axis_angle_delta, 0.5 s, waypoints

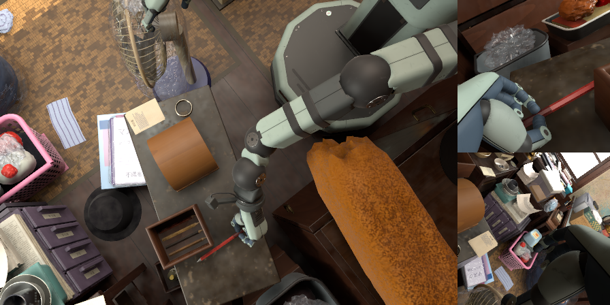R 554 -192 278, 3 0 -100, 100 2 3, 44, tips 13 0 102, 13 77 102, 5 37 63, -8 34 56. L 702 226 22, 47 1 -88, -3 -100 -3, 0, tips 14 -30 90, 16 -45 91, 6 -38 53, -8 -36 47. Camera 667 141 917, -7 -10 -99, -79 61 0

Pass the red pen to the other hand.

right position: 1.8 1.7 -1.2; rotation: 0.14 -0.89 0.43 8.1; gripper: 1.6; thumb: 0.1 2.0 -1.2; index: 0.1 -1.9 -1.0; middle: 0.0 0.0 0.0; ring: 0.0 0.0 -0.1
left position: -1.4 -2.3 9.9; rotation: -0.28 0.20 -0.94 8.2; thumb: 0.1 -0.4 -0.1; index: 0.1 0.3 -0.2; middle: 0.0 0.1 0.3; ring: 0.0 0.1 0.3
